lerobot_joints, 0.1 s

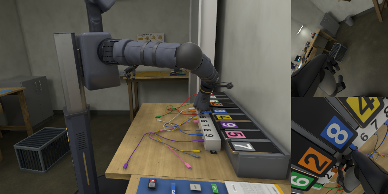R joints 83 66 -106 97 -73 54 -32, 519 -280 78, 41 76 -51, -44 -33 -84, 0, tips 13 39 107, 19 51 109, 7 44 67, -10 41 59, -21 40 54. L joints 111 63 -128 111 -95 106 -29, 389 412 147, -19 -7 -98, 34 -94 0, 7, tips 18 -32 107, 18 -62 108, 7 -44 74, -10 -40 66, -21 -39 59. Torso joints 707. Base. Camera -198 -1008 432, 44 86 -28, 88 -47 -5
{"right_j1.pos": 83.2, "right_j2.pos": 66.4, "right_j3.pos": -105.8, "right_j4.pos": 96.8, "right_j5.pos": -72.9, "right_j6.pos": 54.3, "right_j7.pos": -31.8, "right_grip.pos": 0, "right_thumb_x.pos": 13.1, "right_thumb_y.pos": 39.5, "right_thumb_z.pos": 107.4, "right_index_x.pos": 19.1, "right_index_y.pos": 50.5, "right_index_z.pos": 108.6, "right_middle_x.pos": 6.7, "right_middle_y.pos": 44.0, "right_middle_z.pos": 66.9, "right_ring_x.pos": -9.7, "right_ring_y.pos": 41.4, "right_ring_z.pos": 59.4, "right_little_x.pos": -21.5, "right_little_y.pos": 40.0, "right_little_z.pos": 53.9, "left_j1.pos": 111.0, "left_j2.pos": 62.8, "left_j3.pos": -128.5, "left_j4.pos": 111.3, "left_j5.pos": -94.7, "left_j6.pos": 106.3, "left_j7.pos": -28.6, "left_grip.pos": 7, "left_thumb_x.pos": 17.5, "left_thumb_y.pos": -31.5, "left_thumb_z.pos": 106.5, "left_index_x.pos": 17.8, "left_index_y.pos": -62.4, "left_index_z.pos": 107.9, "left_middle_x.pos": 6.5, "left_middle_y.pos": -43.7, "left_middle_z.pos": 73.8, "left_ring_x.pos": -9.8, "left_ring_y.pos": -40.2, "left_ring_z.pos": 66.2, "left_little_x.pos": -21.1, "left_little_y.pos": -39.1, "left_little_z.pos": 59.1, "t1.pos": 706.7, "forward.pos": 0.0, "left.pos": 0.0, "turn_left.pos": 0.0}

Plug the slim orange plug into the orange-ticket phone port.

{"right_j1.pos": 83.0, "right_j2.pos": 67.8, "right_j3.pos": -106.2, "right_j4.pos": 100.6, "right_j5.pos": -74.7, "right_j6.pos": 53.0, "right_j7.pos": -29.3, "right_grip.pos": 0, "right_thumb_x.pos": 18.1, "right_thumb_y.pos": 45.5, "right_thumb_z.pos": 104.4, "right_index_x.pos": 20.2, "right_index_y.pos": 44.6, "right_index_z.pos": 104.6, "right_middle_x.pos": 6.7, "right_middle_y.pos": 44.0, "right_middle_z.pos": 69.9, "right_ring_x.pos": -9.8, "right_ring_y.pos": 40.9, "right_ring_z.pos": 61.6, "right_little_x.pos": -21.3, "right_little_y.pos": 39.6, "right_little_z.pos": 55.2, "left_j1.pos": 111.0, "left_j2.pos": 62.8, "left_j3.pos": -128.5, "left_j4.pos": 111.2, "left_j5.pos": -94.7, "left_j6.pos": 106.3, "left_j7.pos": -28.7, "left_grip.pos": 7, "left_thumb_x.pos": 17.3, "left_thumb_y.pos": -31.3, "left_thumb_z.pos": 106.8, "left_index_x.pos": 17.4, "left_index_y.pos": -62.7, "left_index_z.pos": 107.9, "left_middle_x.pos": 6.5, "left_middle_y.pos": -43.7, "left_middle_z.pos": 74.0, "left_ring_x.pos": -9.9, "left_ring_y.pos": -40.4, "left_ring_z.pos": 65.6, "left_little_x.pos": -21.4, "left_little_y.pos": -39.4, "left_little_z.pos": 58.4, "t1.pos": 706.7, "forward.pos": -0.1, "left.pos": 0.0, "turn_left.pos": 0.0}
